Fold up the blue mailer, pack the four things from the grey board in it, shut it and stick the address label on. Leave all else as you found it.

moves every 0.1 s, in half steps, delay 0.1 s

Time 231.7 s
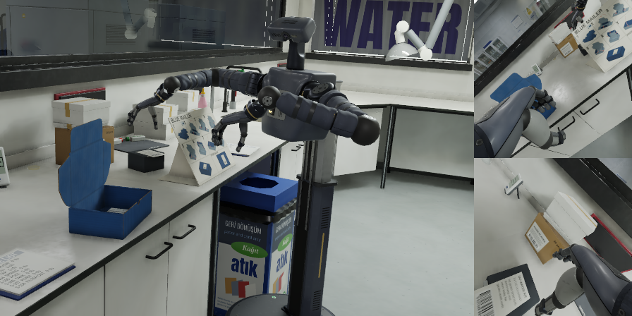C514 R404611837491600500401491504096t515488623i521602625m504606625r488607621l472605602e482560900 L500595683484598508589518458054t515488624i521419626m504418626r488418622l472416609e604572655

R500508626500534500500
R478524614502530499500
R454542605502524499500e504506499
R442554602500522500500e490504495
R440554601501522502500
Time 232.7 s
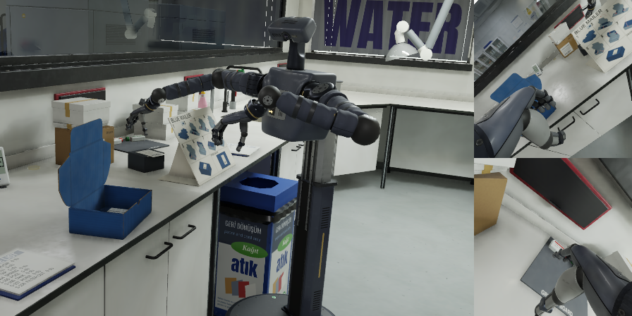C514 R384631898492600505415490551096t515487623i521602626m504606625r488607621l472605602e484561902 L500595683484598508589518458054t515488624i521419626m504418626r488418622l472416609e604572655

hold
hold
R501496497
hold
hold
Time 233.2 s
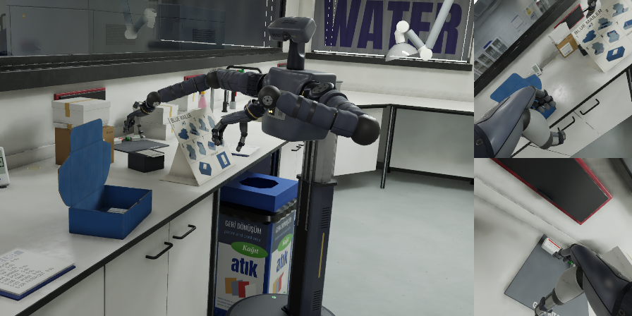C514 R380634906491599506418490557096t515487623i521602626m504606625r488607621l472605602e480561898 L500595683484598508589518458054t515488624i521419626m504418626r488418622l472416609e604572655

Rt517509502i501509497m500504500
Rt547539497i502520491m500514497r499507498l499501499
Rt559569480i504533480m500528491r498520491l496503498
Rt536587460i504531477m500537482r496526486l492511492
Rt495580455i503519484m500530481r496527481l489519483
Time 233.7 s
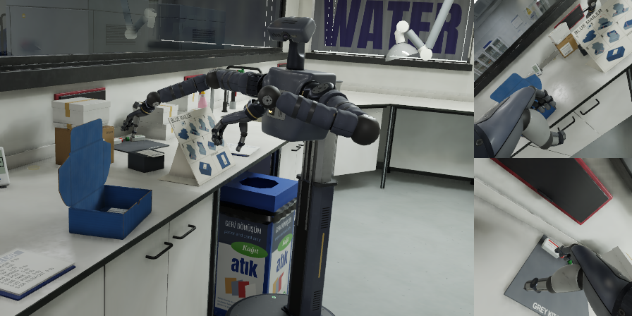C514 R379635906491599506418490557084t563523620i523622617m504622622r487616619l471604602e480561898 L500595683484598508589518458054t515488624i521419626m504418626r488418622l472416609e604572655

Rt478550470m501516488r497516487l492513487
Ri501504495m501506494r499509491
Rt490506498i501502498m500503497r499504495l498503496
R497506503
R473544519499500504500m500501499
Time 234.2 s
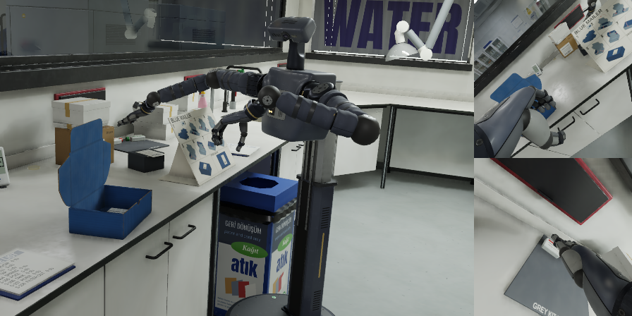C514 R379635906491599506418490557028t557603575i526639603m505653603r482643599l461618591e479561898 L500595683484598508589518458054t515488624i521419626m504418626r488418622l472416609e604572655

R446582534497498511500l499504495e432520438
R442584535497498511500i500501499e426540425
R452568528498500507500e443562428
R476550516l500502497
R496532508501500504500i500501499
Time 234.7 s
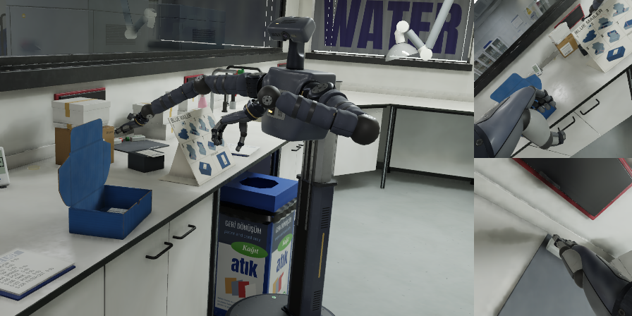C514 R368652912486599503418486556028t556604574i527641601m504654602r482645597l460621588e465570883 L500595683484598508589518458054t515488624i521419626m504418626r488418622l472416609e604571655

R501514504
hold
Ri500500499
hold
hold
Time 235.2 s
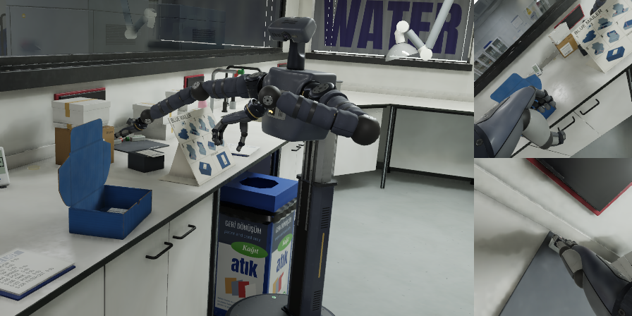C514 R367656913484599504419485556029t556604574i527641600m505654602r482645597l461621588e464575880 L500595683484598508589518458054t515488624i521419626m504418626r488418622l472416609e604572655

R502500499i500504495
R502504499i500504494
R500508500i500504494
R503508497i500499500
R512506490i500502497
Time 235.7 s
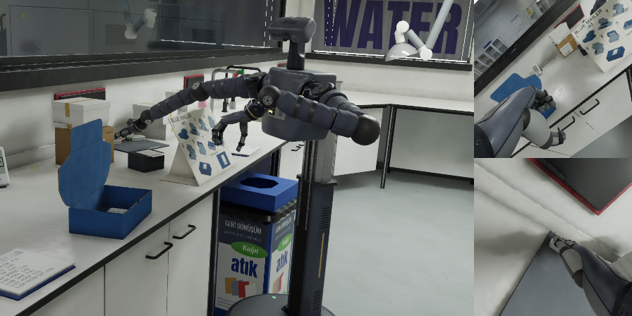C514 R367657913484599504419484556029t556604574i526642599m505654601r482645597l461621588e463575880 L500595683484598508589518458054t515488624i521419626m504418626r488418622l472416609e604572655

R524506484m500498502
R534504476i501503496
R541504470m500497504r500501500
R544504467i501502496
R546504466i501503495m499495506r501499502
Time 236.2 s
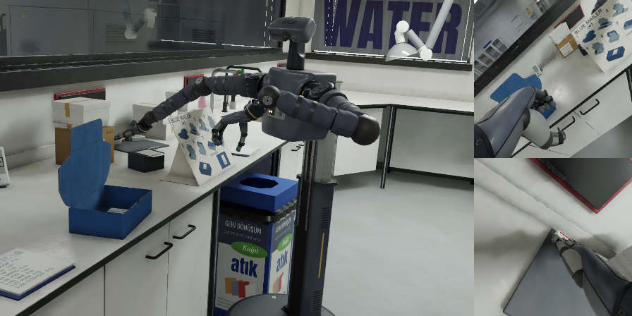C514 R373657909483598505419484556031t556604574i527642599m505656598r482646596l461621588e468569887 L500595683484598508589518458054t515488624i521419626m504418626r488418622l472416609e604572655

R545502469i500503496m499497504
R541500470m500498502r500499501
R541500470i500502498m500500499
R538500473m500501498
R527498479i500502497m500502498
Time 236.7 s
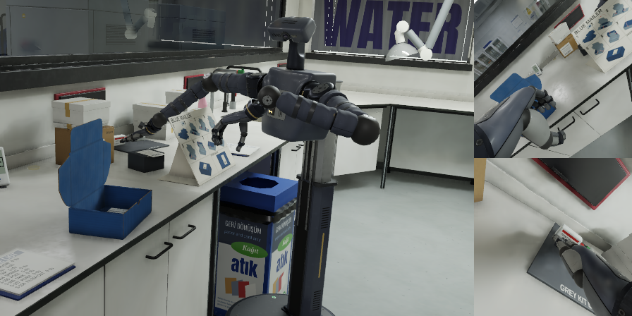C514 R384657901484599504419484556028t556604574i527643598m504652604r482645598l461621588e476565895 L500595683484598508589518458054t515488624i521419626m504418626r488418622l472416609e604572655

R515488489i500502497
R505466496499500498500i500500499
R486440515499500496500i500499501
R459418542500500494500
R440406561503500489500
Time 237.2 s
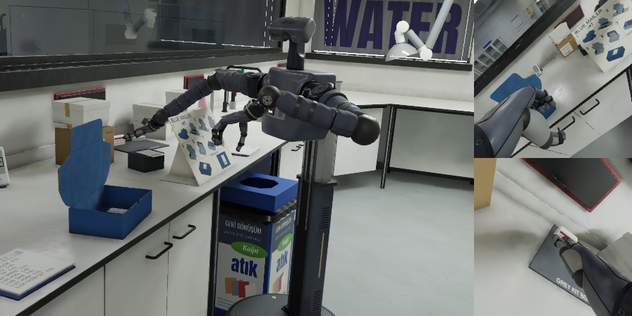C514 R387650899485599504419485556030t556604574i527644596m504654602r482645598l461621588e481563900 L500595683484598508589518458054t515488624i521419626m504418626r488418622l472416609e604572655

R433402566503500489500
R445422551501500491500
R472460526
hold
hold
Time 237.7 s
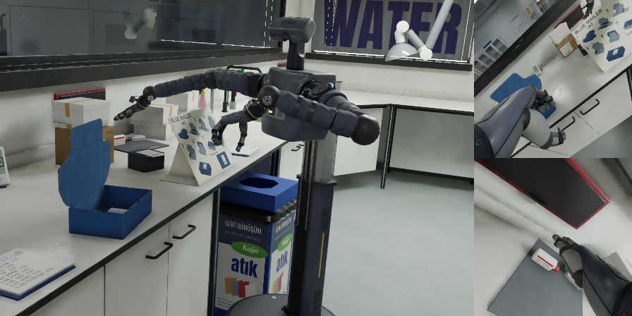C514 R374629912493600504418492556030t556604574i527644596m504654602r482645598l461621588e476562895 L500595683484598508589518458054t515488624i521419626m504418626r488418622l472416609e604572655

hold
hold
hold
R499502503
hold
